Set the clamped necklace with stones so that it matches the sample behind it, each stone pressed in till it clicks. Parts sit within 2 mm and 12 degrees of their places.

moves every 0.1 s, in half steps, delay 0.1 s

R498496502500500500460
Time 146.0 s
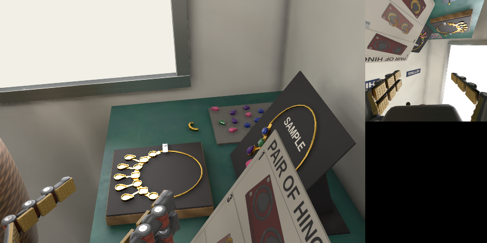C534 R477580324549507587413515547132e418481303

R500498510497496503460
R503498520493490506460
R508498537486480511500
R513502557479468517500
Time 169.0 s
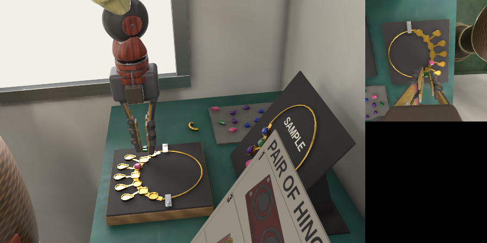C534 R471630413500600500400500493015e427467395

hold
hold
hold
hold
R500504498
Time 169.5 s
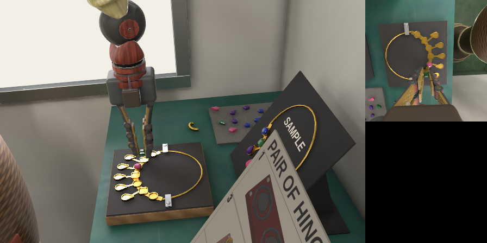C534 R470630412500600499400500493015e427467394

R499512496
R497514497
R498512498
R498508498
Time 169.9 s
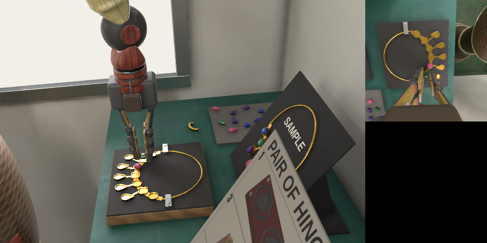C534 R471633412500600499400500493015e429469395

R498504498
R498502498
hold
R498500498
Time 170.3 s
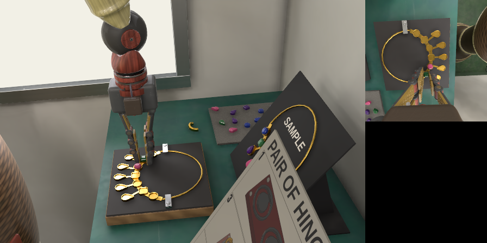C534 R471635412500600499400500493015e430470396

hold
hold
R498498498500500500510
R498496498500500500505
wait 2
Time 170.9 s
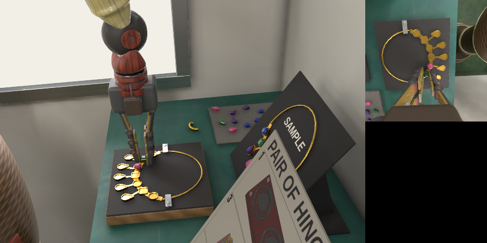C534 R471635412500600499400500493016e431470396

hold
hold
R498496498
R498492498
R500486500
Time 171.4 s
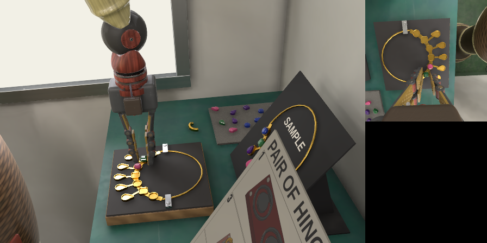C534 R470635412500600499400500493020e430470396

R500480500
R500484500
hold
hold
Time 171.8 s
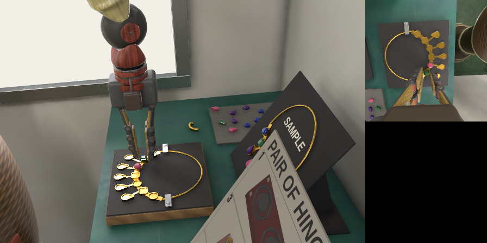C534 R471632412500600499400500493020e429468395

R498498498500500500480
hold
hold
hold
hold
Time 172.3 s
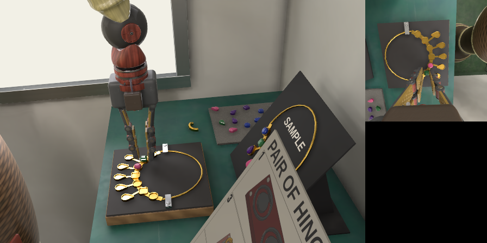C534 R471632412500600499400500493019e429468395

hold
hold
hold
hold
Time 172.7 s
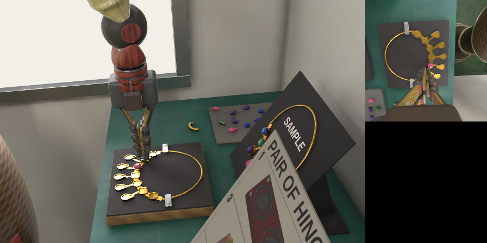C534 R471632412500600499400500493000e429468395

R500502500
R500506500
R500510500
R498512498
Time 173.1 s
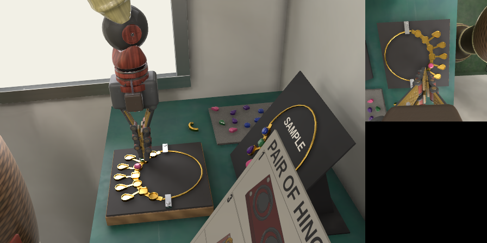C534 R471633412500600499400500493000e430469395

R496510499
R496512499
R496514499
hold
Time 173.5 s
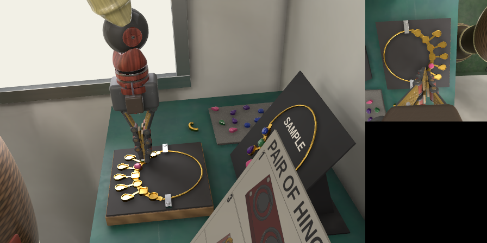C534 R471634413500600499400500493000e431470396

Re531502509
Re531502509
Re524504507
Re520506506
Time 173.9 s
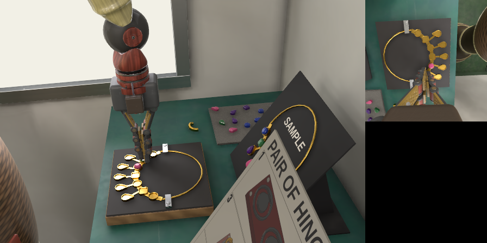C534 R471634413500600499400500493000e432470396

Re520506506
hold
R495510497502500500522
R496500499
R500486500500496500500
R519472512500476500500
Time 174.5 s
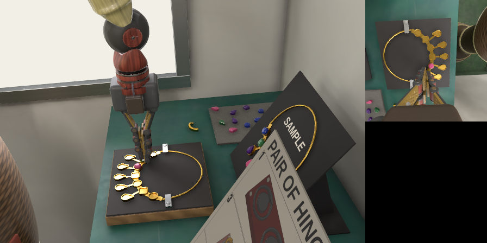C534 R471634413500600500400500493000e432469396

R543464527502452498500
R567474540500434500500
R583488551500424500500
R591496555500420500500
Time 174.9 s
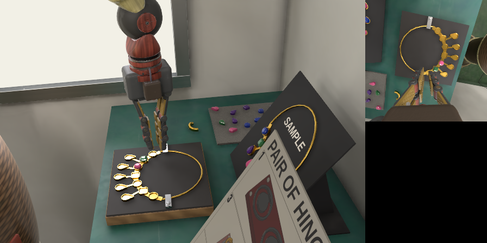C534 R480629418500600500407500463017e432469397

R591496555502420500500
R589496556502420500500
R588496554502418498500
R590498553502418498500
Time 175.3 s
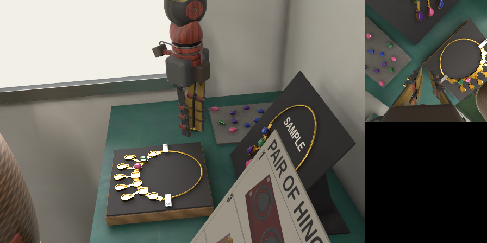C534 R500629430499600500444499417022e442477403

R588500552502422498500
R574506545502432498500
R555512535502446498500
R529514520502464498500
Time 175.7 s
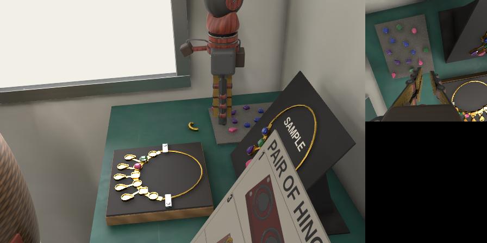C534 R519630441499600499498499400022e451487409

R512512508502480498500
R502506500502490498500
R498500498
hold
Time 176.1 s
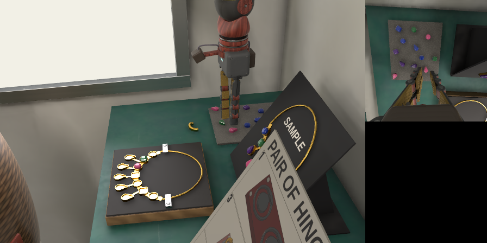C534 R524633444500600500517500401022e454492410

hold
R498512500500502500500
R498528500500504500500
R498534498
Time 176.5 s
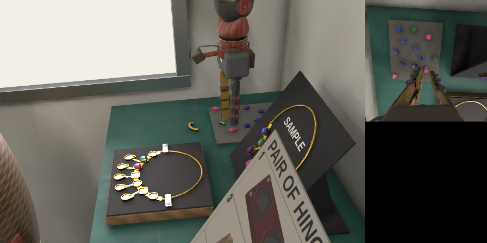C534 R524634444500600500517500401022e454493411

R498528498
R498516498
R498506498500500500488
hold
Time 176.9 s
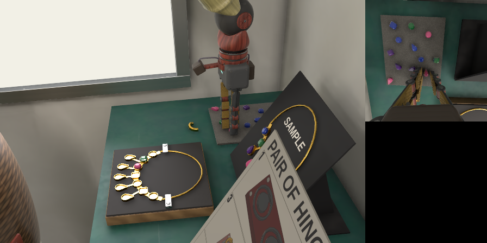C534 R524641444500600500515500401022e456497412

hold
hold
hold
hold
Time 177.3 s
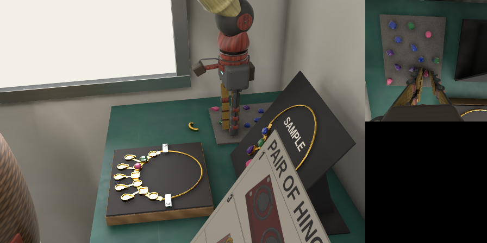C534 R524642444500600500515500401018e456498412

hold
hold
R498496498500500500497
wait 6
R498484498
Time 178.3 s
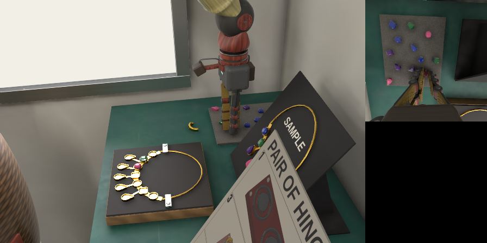C534 R524642444500600500515500401012e456498412

R495468497
R484446491
R467434481500502500500
R439446465500504500500
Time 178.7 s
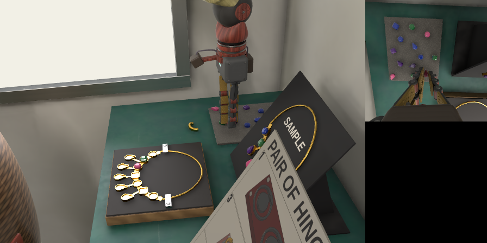C534 R522634443500600500515500401012e454493411

R413468450500504500500
R399486445500504500500
R399492443
R399498443498502502500
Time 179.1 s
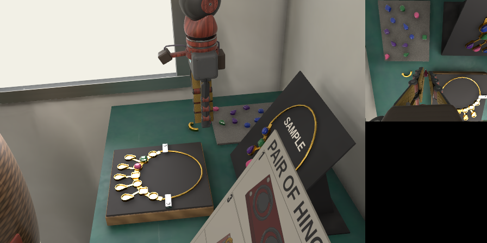C534 R504628433501600500512500401012e443479405

R399498443498504502500
R398496441
R398496441500504500500
R398496441
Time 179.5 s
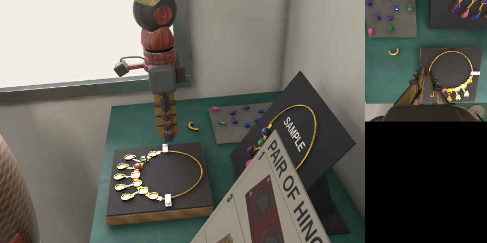C534 R482628421501600500510500401012e433470399

R401498445498504502500
R415500452
R434504464
R458506477
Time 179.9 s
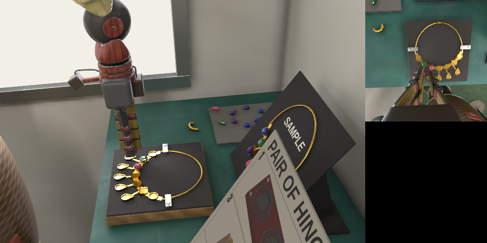C534 R463629410501600500508500400012e424464393

R476506485500502500500
R488504492
hold
hold
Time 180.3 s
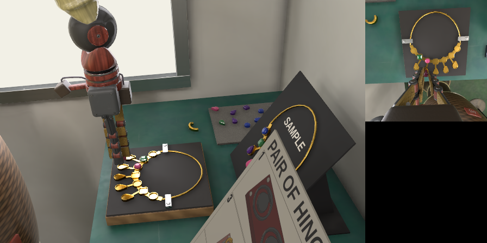C534 R458630407501600500507500400012e422464392

hold
R500504500
R500512500
R498516498
R498512498500500500500
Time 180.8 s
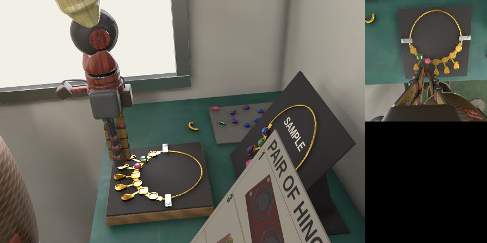C534 R459633407500600500507500400012e424465393

R498508498
R498504498
R498502498
R498500498
